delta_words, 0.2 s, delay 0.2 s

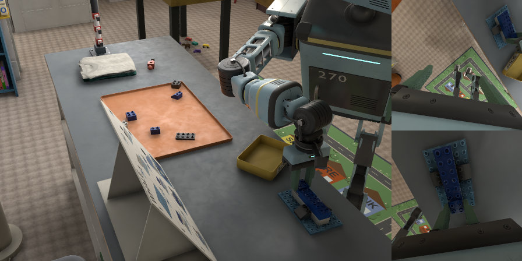R 283 729 855, 1 100 0, -93 1 -35, 30. L 541 545 874, 0 100 0, -89 0 46, 110. Base. Camera 780, 0 55 84, 100 0 0

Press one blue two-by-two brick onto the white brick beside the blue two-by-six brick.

R down 15 close 30 L right 0 B500500500
